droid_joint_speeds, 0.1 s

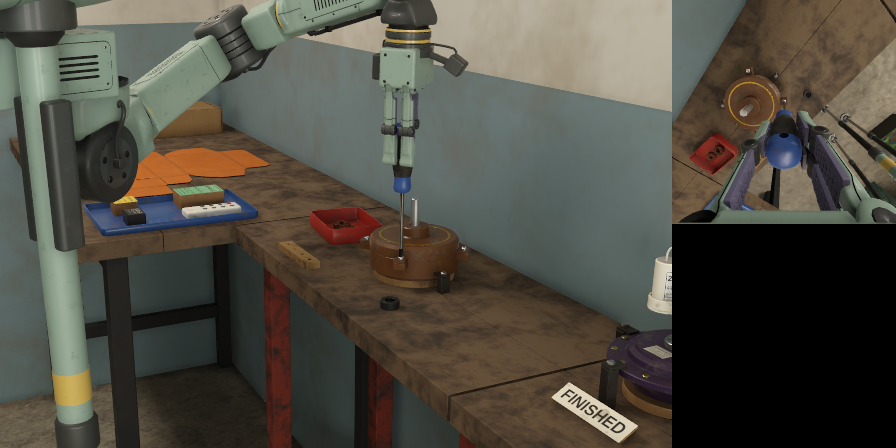R joints -19 109 69 101 66 106 -19, 588 -261 1017, 0 2 -100, -94 -33 0, 31. Torso joints 603. Base. Camera -400 -1068 1282, 69 66 -28, 69 -72 0

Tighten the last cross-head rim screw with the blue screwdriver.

[0.00, -0.01, -0.05, 0.04, 0.04, 0.02, 2.09, 0.82, -0.009, 0.000, 0.000, 0.00]
